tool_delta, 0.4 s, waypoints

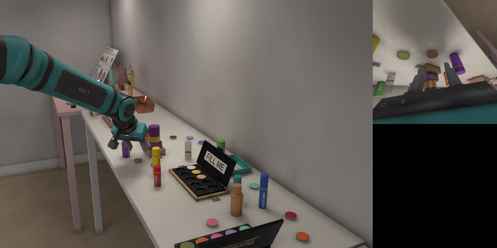R -175 437 1119, 14 82 55, -97 0 25, 46. Camera 492, 0 30 95, 100 0 0

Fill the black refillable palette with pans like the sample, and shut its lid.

R513499518
